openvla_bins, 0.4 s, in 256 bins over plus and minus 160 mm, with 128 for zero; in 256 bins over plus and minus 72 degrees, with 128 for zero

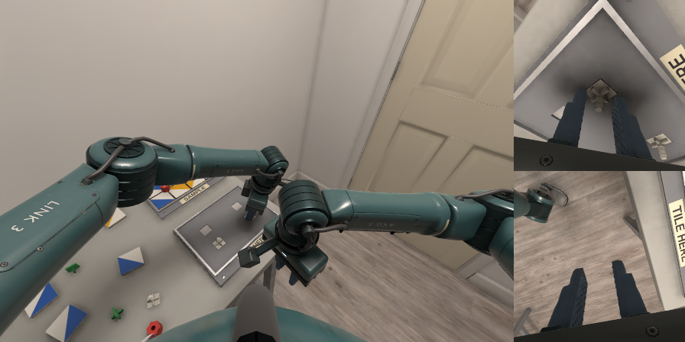R 62 204 448, 0 74 68, -62 -53 57, 28. L -19 122 657, -26 69 68, -18 66 -73, 28. Base. Head 0 42. Camera 572, 0 -74 -67

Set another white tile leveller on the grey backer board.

156 133 123 128 128 128 65 124 101 83 125 140 109 65 128 128 128 128 128
